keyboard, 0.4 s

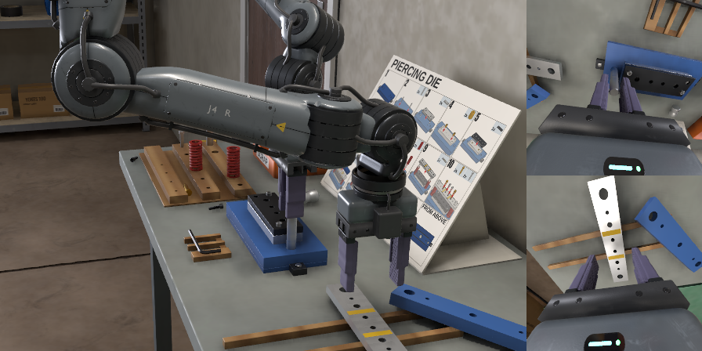R 155 510 963, 0 100 0, 97 -1 26, 61. L 52 502 1186, 1 100 0, -30 0 95, 23. Base. Camera 605, 0 35 94, 100 -1 0

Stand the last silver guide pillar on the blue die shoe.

L> r10 z7
